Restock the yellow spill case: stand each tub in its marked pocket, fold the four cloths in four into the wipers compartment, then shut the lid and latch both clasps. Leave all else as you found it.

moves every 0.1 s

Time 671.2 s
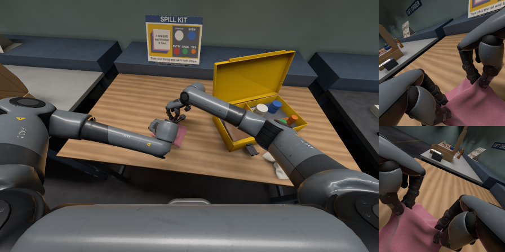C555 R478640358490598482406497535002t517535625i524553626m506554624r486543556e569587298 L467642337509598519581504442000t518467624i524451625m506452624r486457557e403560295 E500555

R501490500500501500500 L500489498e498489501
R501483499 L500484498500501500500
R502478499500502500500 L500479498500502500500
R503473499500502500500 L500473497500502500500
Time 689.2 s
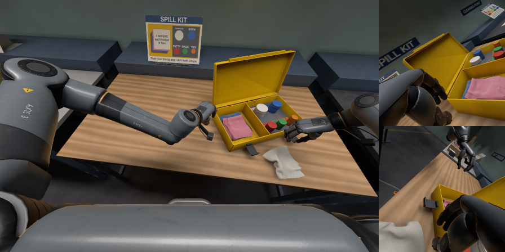C555 R619624316499600500404499527023t517527623i525567624m506567625r487540567e628566227 L525617339525593527452536420024t517473624i525434625m506433624r487460566e418545306 E500555

R508535490500490500500 L482500490506510501500e476498489
R506532492500492500500 L485499492505508500500
R505527494500494500500 L488499494504506500500
R503519495500496500500 L491501495503505501500
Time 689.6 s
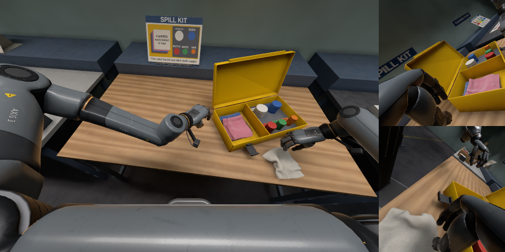C555 R622640312499600500401499514023t517527623i525567624m506567625r487540567e627572229 L518617335528591532441542431024t517473624i525434625m506433624r487460566e409545301 E500555

R502512497500497500500 L494500496
L497500499501501500500
L499500500
hold
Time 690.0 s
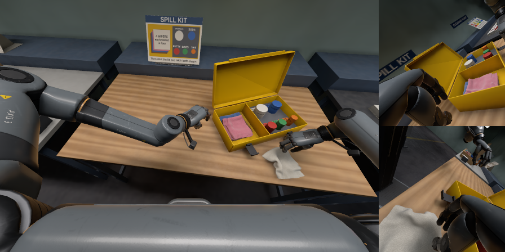C555 R622642312499600500401499512023t517527623i525567624m506567625r487540567e626573230 L516617334528590532440543432024t517473624i525434625m506433624r487460566e407545300 E500555

R500500500
R500501500t500496500i500503500m500504500
R501504500t500491500i501509501m500509500
R501508500t500490500i501509501m500509500
R501513500m500506500
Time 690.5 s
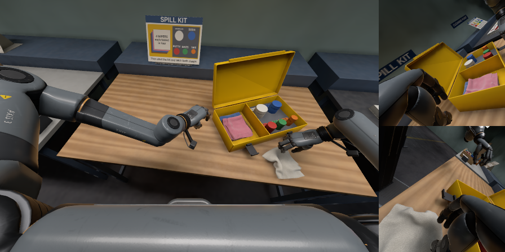C555 R623643312499600500401499512035t517521624i526573625m506573625r487540567e626574230 L516617334528590532440543432024t517473624i525434625m506433624r487460566e407545300 E500555

R501516500
R501517499
R502517499
R501516500
